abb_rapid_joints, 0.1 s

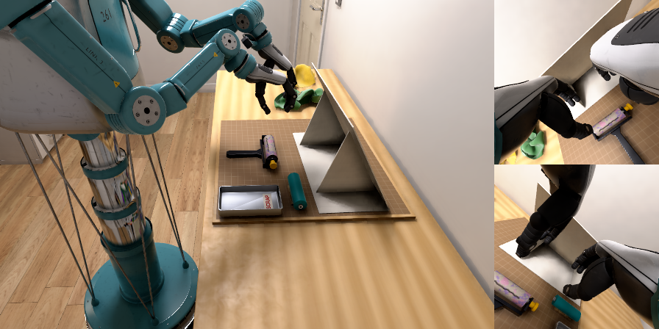R joints 29 -1 -50 89 -18 -77 53, 500 12 227, 21 -1 -98, 98 -2 21, 37, tips 15 21 124, 21 73 125, 4 73 126. L joints 34 12 -34 92 15 -86 35, 505 107 232, -14 -6 -99, -99 3 14, 54, tips 15 -13 125, 21 -81 125, 4 -82 125. Torso joints 498. Camera 368 -809 638, 5 81 -59, 100 -6 0
T_ROB_R: MoveAbsJ [29.0,-1.4,-49.6,88.7,-18.1,-77.0,52.6], vmax, fine, tool0;
T_ROB_R: g_MoveTo 37.2;
T_ROB_R: Set_thumb [14.5,21.0,124.2];
T_ROB_R: Set_index [21.0,72.9,125.3];
T_ROB_R: Set_middle [4.2,73.4,125.6];
T_ROB_L: MoveAbsJ [33.5,12.1,-34.4,92.3,15.0,-85.9,34.8], vmax, fine, tool0;
T_ROB_L: g_MoveTo 53.8;
T_ROB_L: Set_thumb [15.2,-12.7,124.5];
T_ROB_L: Set_index [21.1,-81.2,125.4];
T_ROB_L: Set_middle [4.2,-81.7,125.4];
Set_torso [497.5];

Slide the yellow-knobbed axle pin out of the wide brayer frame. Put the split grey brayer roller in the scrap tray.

T_ROB_R: MoveAbsJ [29.2,-1.3,-49.5,89.9,-18.1,-77.9,52.3], vmax, fine, tool0;
T_ROB_R: g_MoveTo 37.5;
T_ROB_R: Set_thumb [14.7,20.6,124.2];
T_ROB_R: Set_index [21.0,73.2,125.3];
T_ROB_R: Set_middle [4.2,73.6,125.6];
T_ROB_L: MoveAbsJ [33.6,12.0,-33.9,93.5,14.7,-86.8,34.5], vmax, fine, tool0;
T_ROB_L: g_MoveTo 53.9;
T_ROB_L: Set_thumb [15.4,-12.6,124.5];
T_ROB_L: Set_index [21.0,-81.0,125.3];
T_ROB_L: Set_middle [4.2,-81.8,125.3];
Set_torso [473.0];
